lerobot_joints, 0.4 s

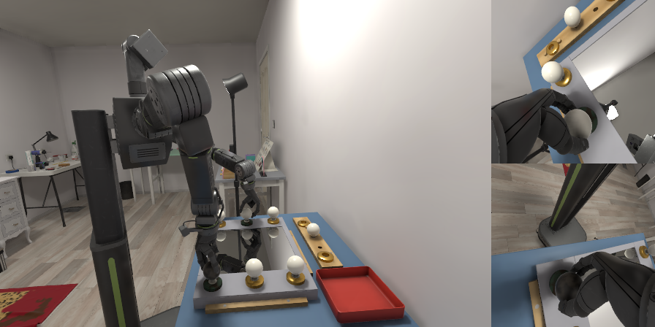R joints 10 104 -83 132 35 -24 -38, 143 -402 86, 14 -47 -87, -11 87 -49, 43, tips 11 13 104, 20 68 105, 5 68 105, -9 36 47, -18 35 43. L joints 61 -7 -95 68 55 -78 63, 419 -127 85, -45 19 -87, -85 22 48, 43, tips 11 -11 104, 20 -66 105, 4 -66 105, -9 -35 48, -18 -35 43. Torso joints 824. Base. Camera -45 -953 506, 48 85 -20, 87 -50 -4
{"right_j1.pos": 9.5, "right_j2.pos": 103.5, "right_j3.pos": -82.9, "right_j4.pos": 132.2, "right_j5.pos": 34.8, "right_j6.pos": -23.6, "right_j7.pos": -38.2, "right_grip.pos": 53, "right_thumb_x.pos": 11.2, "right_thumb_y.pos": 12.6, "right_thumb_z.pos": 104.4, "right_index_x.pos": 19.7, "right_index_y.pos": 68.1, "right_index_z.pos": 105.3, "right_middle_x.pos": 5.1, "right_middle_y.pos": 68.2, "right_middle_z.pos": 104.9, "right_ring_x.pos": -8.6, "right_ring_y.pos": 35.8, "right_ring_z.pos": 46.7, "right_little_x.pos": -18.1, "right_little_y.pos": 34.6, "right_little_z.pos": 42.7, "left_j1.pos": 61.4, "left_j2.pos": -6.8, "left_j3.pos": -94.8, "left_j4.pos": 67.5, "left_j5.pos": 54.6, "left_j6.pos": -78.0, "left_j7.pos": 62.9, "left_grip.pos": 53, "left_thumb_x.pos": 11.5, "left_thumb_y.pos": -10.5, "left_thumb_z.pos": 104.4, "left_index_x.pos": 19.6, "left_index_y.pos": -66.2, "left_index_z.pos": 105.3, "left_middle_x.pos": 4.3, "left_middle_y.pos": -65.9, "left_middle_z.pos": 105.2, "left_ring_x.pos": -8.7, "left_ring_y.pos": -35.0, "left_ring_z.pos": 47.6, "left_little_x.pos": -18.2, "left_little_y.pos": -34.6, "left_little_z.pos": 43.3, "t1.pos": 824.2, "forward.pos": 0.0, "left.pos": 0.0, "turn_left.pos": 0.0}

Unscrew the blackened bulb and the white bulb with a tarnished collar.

{"right_j1.pos": -8.8, "right_j2.pos": 104.9, "right_j3.pos": -67.5, "right_j4.pos": 131.4, "right_j5.pos": 45.9, "right_j6.pos": -26.6, "right_j7.pos": -106.9, "right_grip.pos": 35, "right_thumb_x.pos": 12.2, "right_thumb_y.pos": 29.6, "right_thumb_z.pos": 101.4, "right_index_x.pos": 19.7, "right_index_y.pos": 58.1, "right_index_z.pos": 104.3, "right_middle_x.pos": 5.1, "right_middle_y.pos": 57.2, "right_middle_z.pos": 102.9, "right_ring_x.pos": -8.7, "right_ring_y.pos": 36.0, "right_ring_z.pos": 46.4, "right_little_x.pos": -17.7, "right_little_y.pos": 34.6, "right_little_z.pos": 42.7, "left_j1.pos": 65.4, "left_j2.pos": -7.4, "left_j3.pos": -100.6, "left_j4.pos": 67.7, "left_j5.pos": 64.6, "left_j6.pos": -82.6, "left_j7.pos": 125.7, "left_grip.pos": 35, "left_thumb_x.pos": 15.2, "left_thumb_y.pos": -30.0, "left_thumb_z.pos": 101.3, "left_index_x.pos": 18.9, "left_index_y.pos": -57.1, "left_index_z.pos": 104.1, "left_middle_x.pos": 4.5, "left_middle_y.pos": -56.8, "left_middle_z.pos": 103.2, "left_ring_x.pos": -8.9, "left_ring_y.pos": -35.2, "left_ring_z.pos": 47.4, "left_little_x.pos": -17.9, "left_little_y.pos": -34.7, "left_little_z.pos": 43.3, "t1.pos": 824.4, "forward.pos": 0.0, "left.pos": -0.1, "turn_left.pos": 0.0}
